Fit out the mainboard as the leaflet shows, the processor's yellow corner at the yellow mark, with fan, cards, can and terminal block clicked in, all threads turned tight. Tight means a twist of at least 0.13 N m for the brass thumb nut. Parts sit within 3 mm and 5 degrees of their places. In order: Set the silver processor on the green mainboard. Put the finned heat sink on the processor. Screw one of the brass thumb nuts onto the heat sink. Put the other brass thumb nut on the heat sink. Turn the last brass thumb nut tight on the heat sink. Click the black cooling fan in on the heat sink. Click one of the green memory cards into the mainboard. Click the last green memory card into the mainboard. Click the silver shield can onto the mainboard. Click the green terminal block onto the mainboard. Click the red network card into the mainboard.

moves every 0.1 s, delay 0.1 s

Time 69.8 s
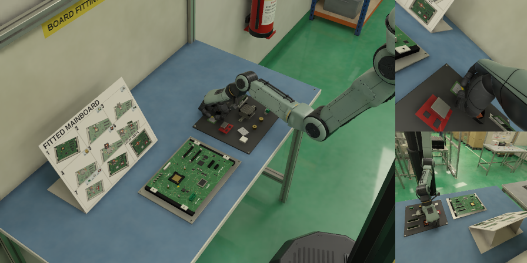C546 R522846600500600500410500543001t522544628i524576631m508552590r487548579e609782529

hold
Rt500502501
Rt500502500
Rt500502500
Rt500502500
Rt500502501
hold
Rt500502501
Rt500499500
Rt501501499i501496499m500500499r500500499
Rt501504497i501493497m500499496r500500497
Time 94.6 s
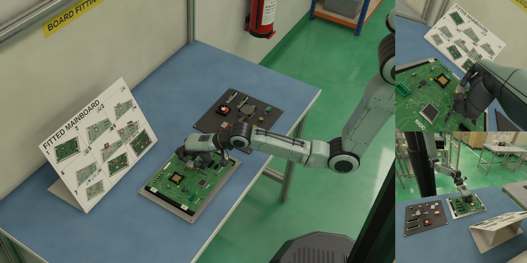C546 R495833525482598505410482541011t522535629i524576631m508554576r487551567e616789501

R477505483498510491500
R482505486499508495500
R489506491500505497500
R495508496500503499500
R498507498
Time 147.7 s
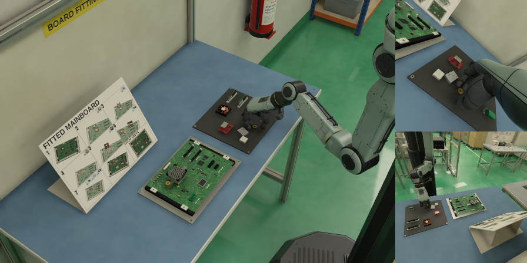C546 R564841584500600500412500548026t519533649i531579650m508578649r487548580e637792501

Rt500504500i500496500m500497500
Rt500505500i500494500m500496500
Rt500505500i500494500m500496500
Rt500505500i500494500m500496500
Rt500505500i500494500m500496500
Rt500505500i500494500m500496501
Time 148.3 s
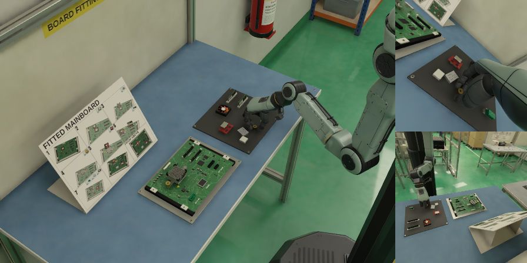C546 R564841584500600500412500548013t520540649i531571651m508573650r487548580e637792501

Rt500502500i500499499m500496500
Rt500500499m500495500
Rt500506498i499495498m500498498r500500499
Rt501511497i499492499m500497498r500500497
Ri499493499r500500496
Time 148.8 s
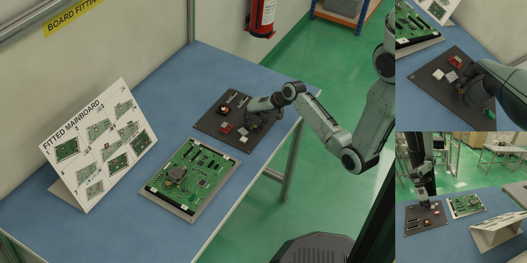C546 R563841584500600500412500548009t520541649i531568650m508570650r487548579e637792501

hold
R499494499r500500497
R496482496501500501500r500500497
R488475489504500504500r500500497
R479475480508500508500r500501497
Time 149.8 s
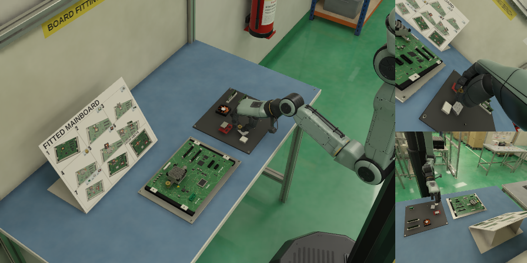C546 R542826566478596518416472546007t519542648i531568650m508570649r487550569e647791491

R456494466497499505500r500502499
R457496466497499504500
R457498465497499504500
R457499465497499502500
R457500466496499499500
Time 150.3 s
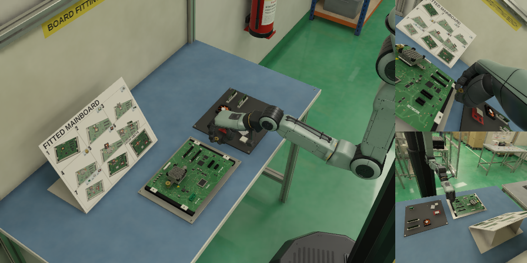C546 R518825547472595513417469546007t520543648i531567650m508570649r486552568e641792497

R458501469494499494500
R460502472493500488500
R464502475493500485500
R468503478494499485500
R475504482496499488500
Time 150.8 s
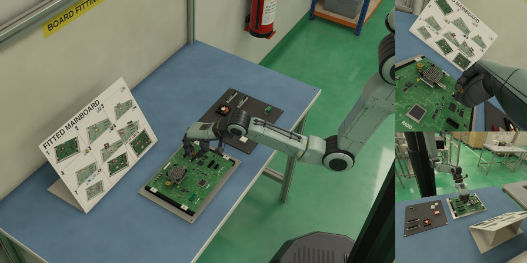C546 R499826531493600502413493548007t520543648i531567650m508570649r486552568e614789503

R481505485498500493500
R488507490499500497500
R494508495
R498506499500500500500t500510497i498494498
R500503500t500508498i499495498m500496498
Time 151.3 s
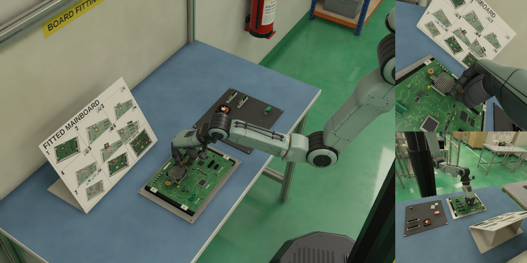C546 R493830526500600501412500548007t520543648i531568650m508570649r486552568e605786503

hold
hold
Ri499495499
R500501500
R500502500500500501500
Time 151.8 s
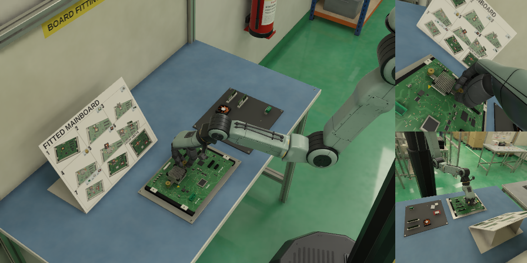C546 R493831526500600501412500548008t520542649i532567650m508570649r486552568e606786503

R501503500
R501504500500500501500
R500504500
R500503500
R500503500
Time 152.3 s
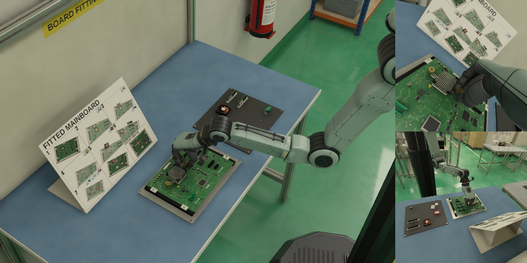C546 R493832526499600501413499548008t519542649i532567650m508570649r486552568e607786503

R500503500
R500503500500507500500
R500502500500519500500
R500501500501527499500t501511497i498495498
R500501500501523499500t501512497m500495498
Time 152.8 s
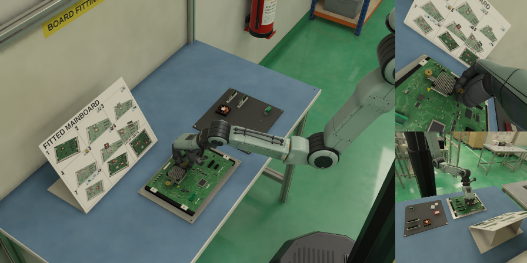C546 R493833526499600501427499568008t519542649i532567650m508570649r486552568e604786501

R500501500501512500500t502513496i498494498
hold
hold
Rt501512496
hold
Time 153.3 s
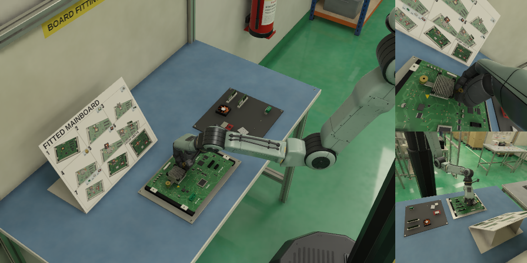C546 R493833526499600502434498575007t520543648i531568650m508570649r486552568e603785500

Rt500506498i499496499m500497499
Rt500501500i500501500m500500501
Rt500499500m500501500
Ri500501500
Ri500501500m500501500
Rt500499500i500501500m500502500
Rt500495500i500506500m500506500r500500501
Rt500492500i500512500m500508500r500498505
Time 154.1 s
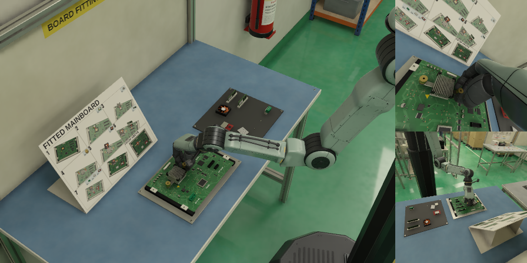C546 R493833526499600502434498575012t520540649i532570651m508572650r486552568e603785500

Rt500494500i499511499m500505500r500499506
Rt500498500i499504499m500501500r500499506
Ri499499500r500499506
Ri500497500r500498505
R502500497499500499500r500498504
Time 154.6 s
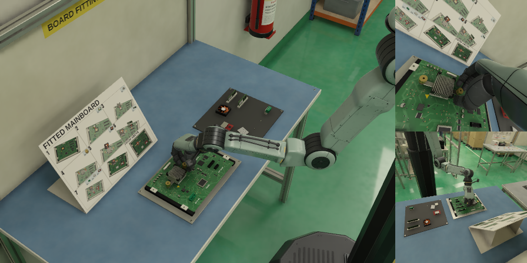C546 R493833526499600502434498575025t520534649i530579650m508578649r487550577e603785500

R507499491498500499500
R509498493
R509499503
R512501510
R516501513500500499500i499495499m500497500
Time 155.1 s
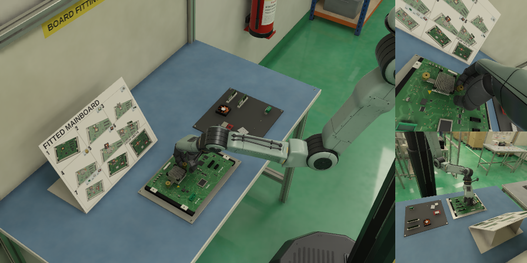C546 R496833525499600500434500575027t520534649i532583651m508579650r487548579e606786500

R506501516i498492499m500499500
R485501521i498491498
R475500514i499497499m500501500
R481500497i500501500
R488500486i501503501
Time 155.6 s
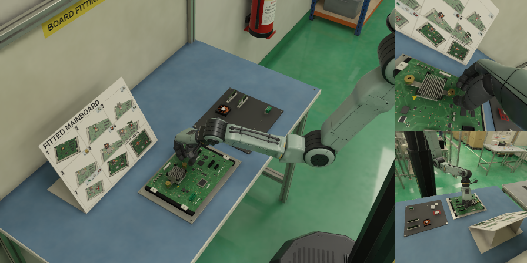C546 R492833533500600500434501575024t518534649i530575649m508578650r487548579e600784502

R488499484
R495499482t509501500
R512499480t512505500
R522501488t508506500
R519501502t501502500
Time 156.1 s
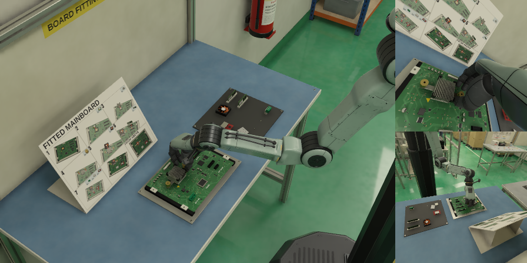C546 R494833524500600500434500575026t522535649i531578650m509581651r487548579e604785500

R515500510t498500500m500496499
R516501513i499496499
R505501516i498492498m500499500
R484501520i498492498
R475500514i499498500
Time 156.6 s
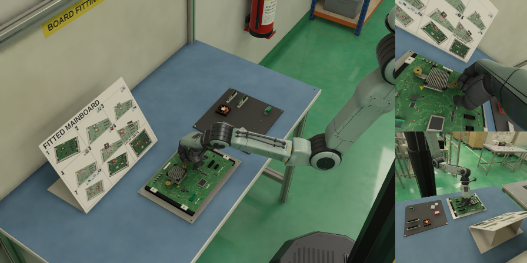C546 R498833531500600500434500575024t520535649i531577650m508577650r487548579e604786502

R482500497i500501500
R489500486
R488499483
R495499481t509501501
R512499479t513505501
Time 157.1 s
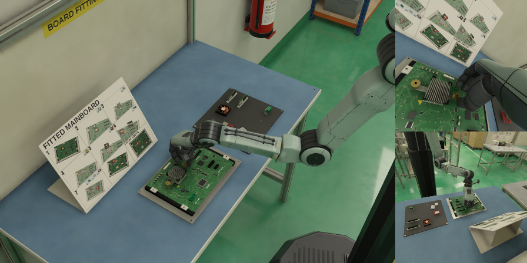C546 R490833527500600500434500575028t515530649i530577649m508577650r487548579e598783501

R522501488t509506500
R519500502t502502500
R515500511t498500499
R516501513
R506501515t497499500i498493499
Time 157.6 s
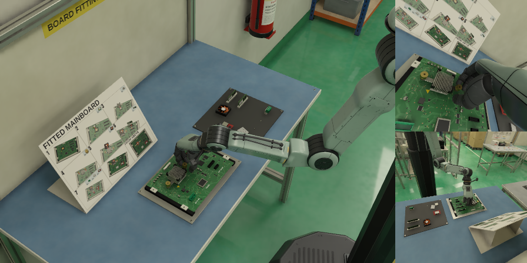C546 R498833527500600500434500575026t522536649i532583651m508578650r487548579e607787501

R484501520i499493499
R475500514i500498500
R482500498i500501500
R489500486
R488499483t504500500i500501500
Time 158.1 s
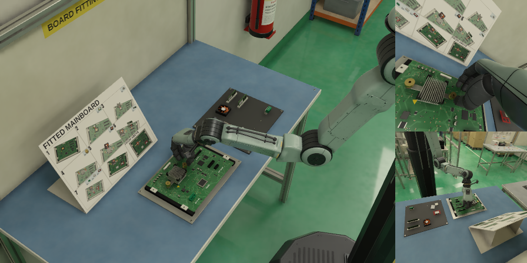C546 R491833532501600500434501575024t514535649i530577650m508577650r487548579e599784502

R495499481t509500500
R512499479t513504500
R522501488t509506499
R519501502t502502500
R515500510t498500500
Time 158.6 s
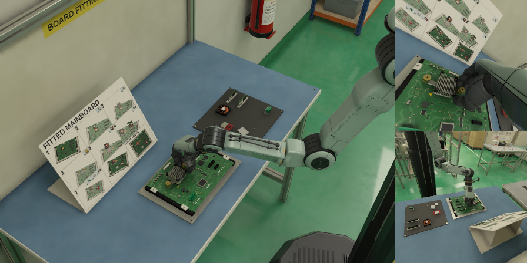C546 R495833524500600500434499575026t523535648i531580650m509581651r487548579e605786500

R516501513
R506501515i499492499
R484501520i499493499
R475500514t499500500i500498500
R482500498i500501500
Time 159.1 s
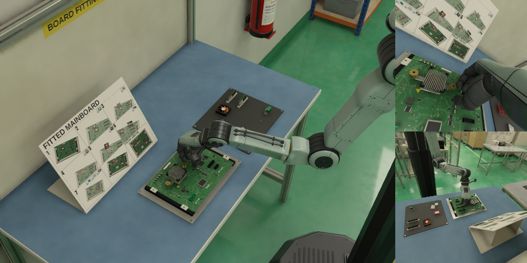C546 R494833533500600500434500575023t520535649i531576650m508577650r487548579e601784503

R489500486
R488499483
R495499481t509501501
R512499480t513504501
R522501488t509506500
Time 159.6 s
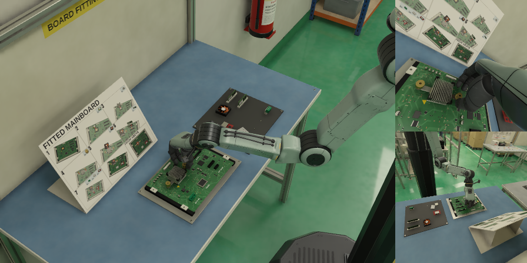C546 R491833526500600500434500575026t518533649i531577650m508577650r487548579e601784500

R519501502t501502500
R515500510t498500500
R516501513t497499500
R514501510i498493499
Ri499493499
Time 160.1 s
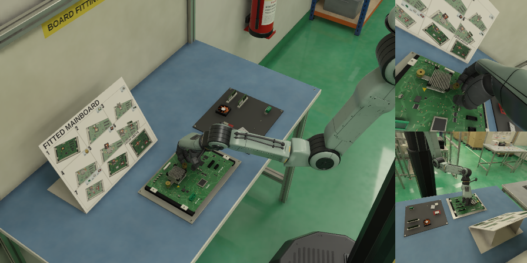C546 R499833529500600500434500575025t520535649i531580650m508578650r487548579e608787501

Ri500498500
Ri500501500
hold
R492500506i500501500
R477500516
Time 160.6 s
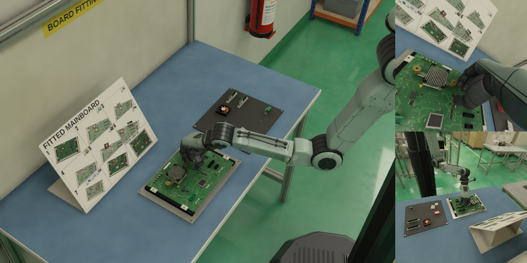C546 R500833529500600500434500575024t520535649i530578650m508577650r487548579e607787501

R473500513
R482500498
R490500486
R488499483t504501500
R495499481t508501500
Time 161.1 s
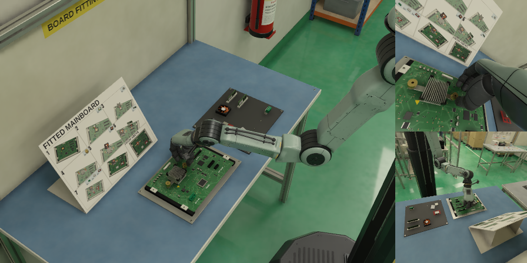C546 R491833531501600500434501575026t511533649i531578650m508577650r487548579e598783502

R512499480t512505500
R522501488t508506499
R519501502t501501500
R515500510t498500500
R516501513i499496499
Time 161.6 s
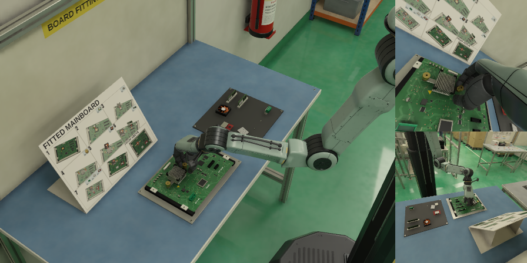C546 R496833526499600500434499575027t522535649i532583651m508578650r487548579e606786500

R506501515i498493499
R484501520i499493498
R475500514i500498500
R482500498i500501500
R489500486
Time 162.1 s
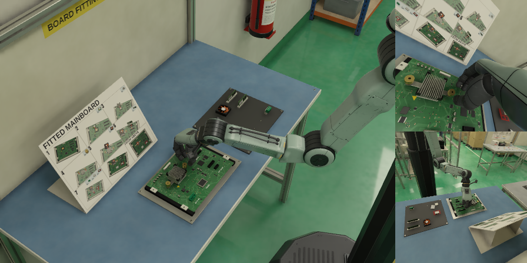C546 R492833533500600500434501575024t519534649i531576650m508577650r487548579e600784502

R488499483i500501500
R495499481t508500501
R512499479t513504500
R522501488t509506499
R519501502t501502500
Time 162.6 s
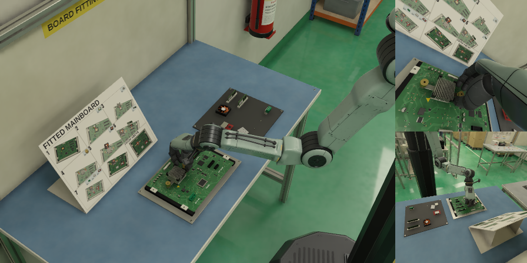C546 R493833524500600500434500575026t521534649i531578650m509580651r487548579e604786500

R515500511t498500500
R516501513t497499500
R505501515i498492499
R484501520i499493499
R475500514i500498500
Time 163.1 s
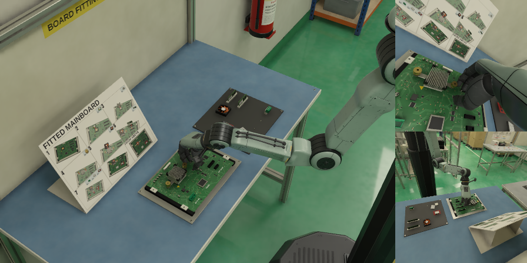C546 R498833531500600500434500575024t520535649i530577650m508577650r487548579e604786502

R482500497i500501500
R489500486
R488498483
R495499481t508501501
R512500480t512505501
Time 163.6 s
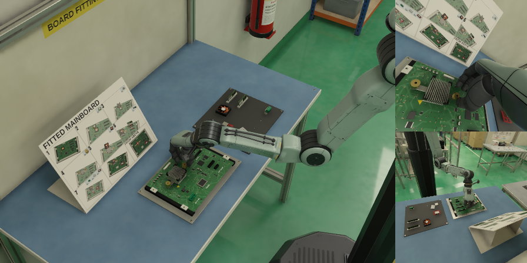C546 R490833529501600500434500575029t512529649i530577650m508577650r487548579e599783501

R522501488t509506500
R519500502t501501500
R515500511t498500500
R516501513
R505501515i499493498
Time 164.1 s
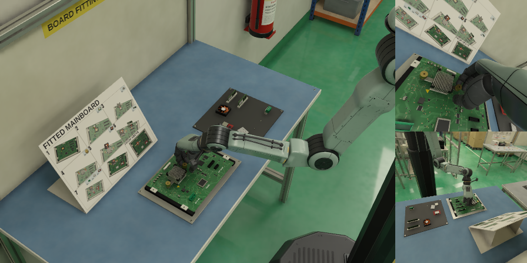C546 R498833527500600500434500575026t521535649i531583651m508578650r487548579e607787501

R484500520i499493498
R475500514i500499500
R482500497
R489500486
R488499483t503500500i500501500
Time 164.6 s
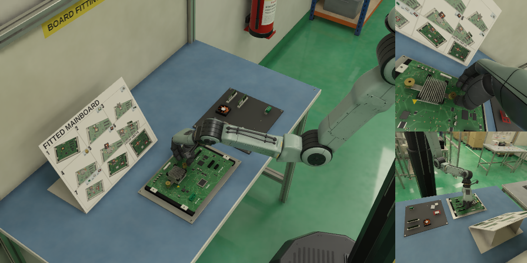C546 R492834532501600500434501575023t514535649i530577650m508577650r487548579e599784502

R495499481t508500500
R512499479t513503500
R522501488t510505499
R519501502t501501500
R515500511t498500500
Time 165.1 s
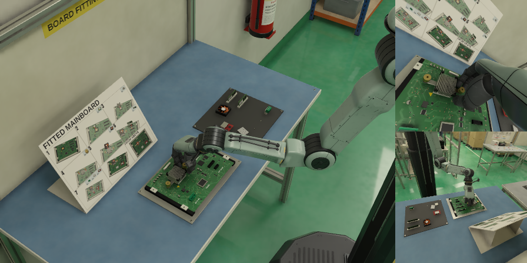C546 R495833524499600500434499575027t523535649i531580650m509582651r487548579e605786500

R517501514t497500500i499496499m499496498
R506501515t498500500i498492499m500499500
R484500520i499493499
R474500514i500498500m500501500
R482500497i500501500
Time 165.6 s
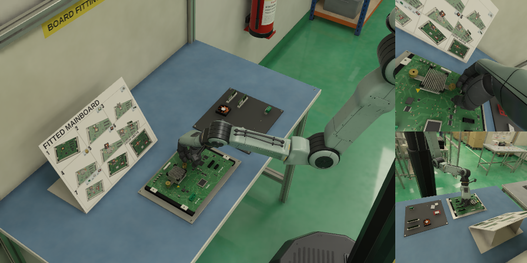C546 R493833533500600500434500575023t520534649i530576650m508577650r487548579e601784503

R489500486
R488499483
R495499481t509500500
R512499479t513504500
R522501488t509506499
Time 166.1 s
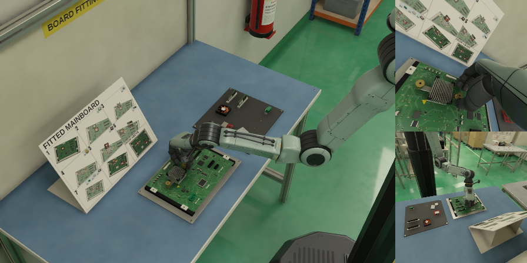C546 R491833526500600500434500575026t518532649i530577650m508578650r487548579e601784500

R519500502t501502500
R515500511t498500500m500496499
R517501515t497499500m500496499
R515501510i498493498m500499500
R508500504i499494498
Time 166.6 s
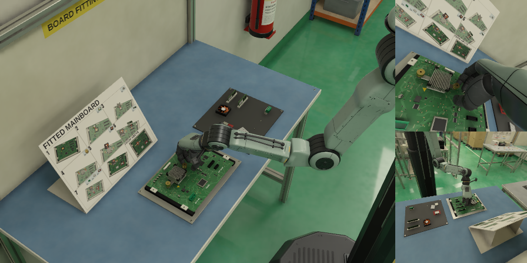C546 R499833529500600500434500575025t520535648i531580650m508577650r487548579e609787501

Ri500498499
Ri501501500
Ri501501501
Ri500501501
R499499500
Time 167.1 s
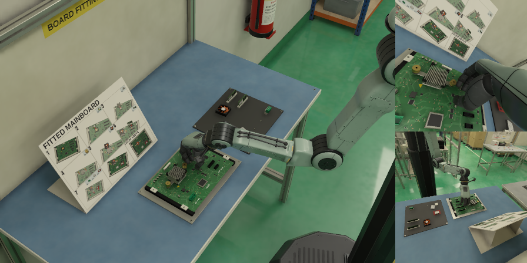C546 R501834529500600500434500575024t520535648i531577650m508578650r487548579e609787501

R491500500
R483500499
R482500494
R486500489
R498500487
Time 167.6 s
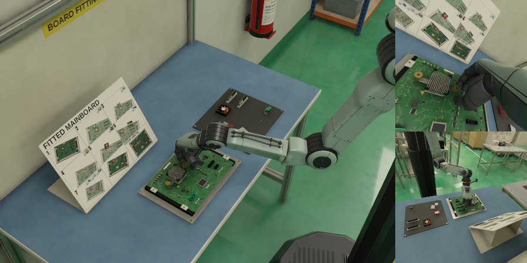C546 R494833527500600500434500575024t520534648i530577650m508578650r487548579e602785500

R507499489
R511500499
R511501508
R514501512m500496499
R517501513i498492498m500499500
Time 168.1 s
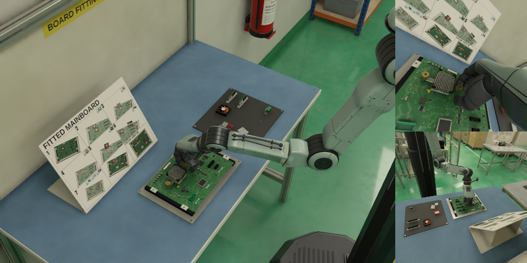C546 R497833526500600500434500575027t520534648i532584651m508578650r487548579e607786500

R512500508i499491498
Ri499494498
Ri501500500
Ri500502501
hold
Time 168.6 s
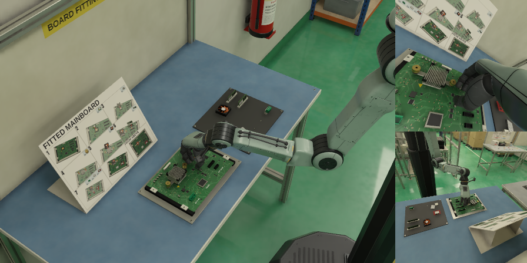C546 R501833529500600500434500575023t520534648i531576649m508577650r487548579e609787501

hold
Ri500501500
hold
R500500500
hold
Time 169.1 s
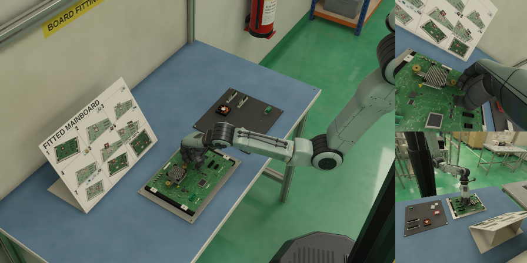C546 R501833529500600500434500575024t520535648i531578650m508577650r487548579e609787501

hold
R501488501t500496500i500504500m500504500
R502477505500499501500t500493500i500507500m500508500
R508478518502498505500t500490500i500510500m500511500
R514487530503497510500t500489500i500511500m500511500
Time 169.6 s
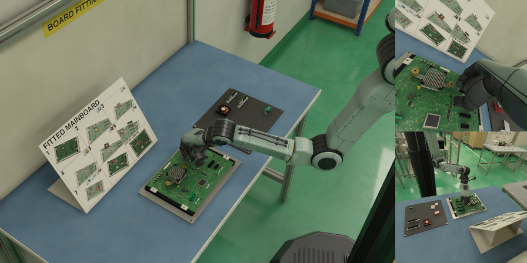C546 R501827531498600500433498574034t520530648i531583650m508583650r487548579e611788501

R517493535505497514500t500489500i500511500m500511500
R517496534507497515500t500491500i500508500m500508500
R518498535508497514500i500505500m500505500
R518499539509496513500
R519500544508495507500
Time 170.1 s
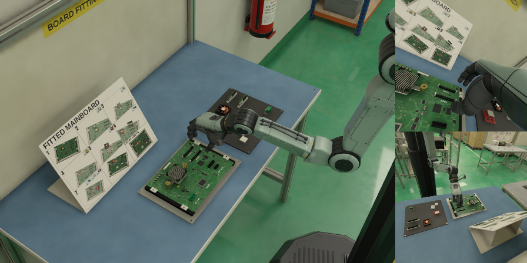C546 R509823551474596510432474568061t520516648i531596650m508596650r487548579e630791501

R519501547507496501500
R518502548506496499500
R518503548506495498500
R519503548506495498500
R519504547505496497500
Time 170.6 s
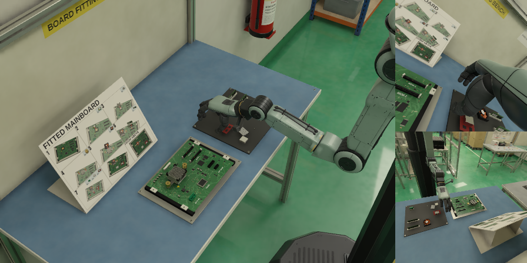C546 R519824577470594519426465558062t520516648i531597650m508597650r487548579e631791504

R517505546501496493500
R514506544497496489500
R512507539493497486500
R510508534491497486500
R509508530491497488500
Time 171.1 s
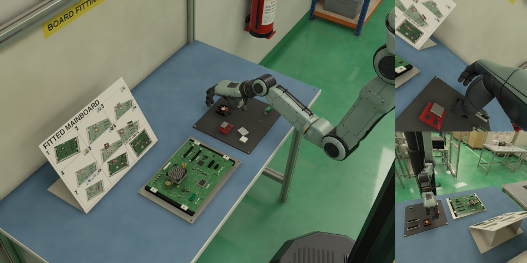C546 R528828600486598512417482553062t520516648i531597650m508597650r487548579e619787520

R508510526491498490500
R507511520494499493500
R505511513497499496500
R502511506499499498500
R501509502
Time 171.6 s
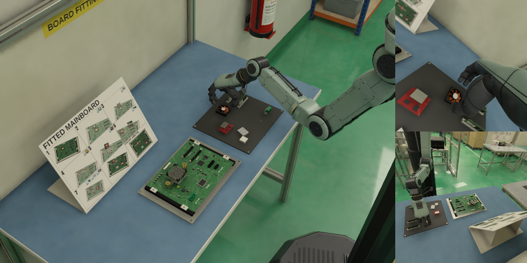C546 R532834611500600500414500550062t520516648i531597650m508597650r487548579e613782532

R500505500
R500502500500500500500
hold
hold
R501504500
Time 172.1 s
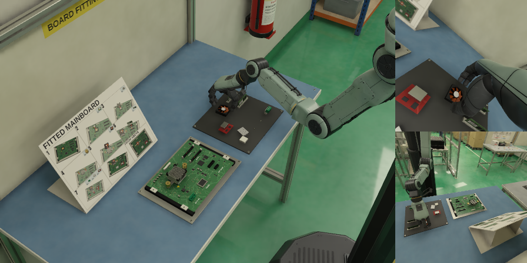C546 R532836611500600500413500550062t520516648i531597650m508597650r487548579e613782532

R502508500
R501510500
R500509500
R500507500
R500505499
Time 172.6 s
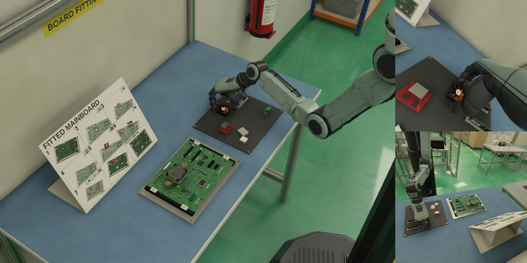C546 R532840611500600500413500550062t520516648i531597650m508597650r487548579e613782532

R500503499
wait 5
R500501500
hold
hold
Rt500503500i500498500m500498500
Rt500507500i500495500m500495500
